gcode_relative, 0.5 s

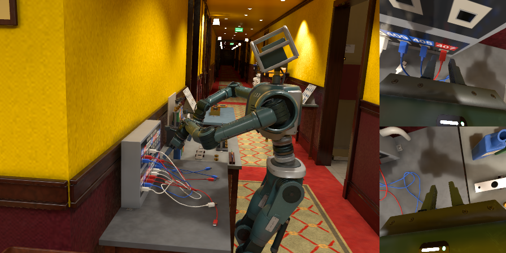R 459 -267 160, 34 0 -94, 0 -100 0, 29. L 566 -55 109, 57 0 -82, 0 -100 0, 29. Base. Camera 287 1739 645, 8 -98 -20, -99 -9 4

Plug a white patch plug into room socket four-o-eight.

T2 G91 G1 X-45.8 Y69.4 Z50.5 A0.2 B-0.3 C-7.5 S28.8
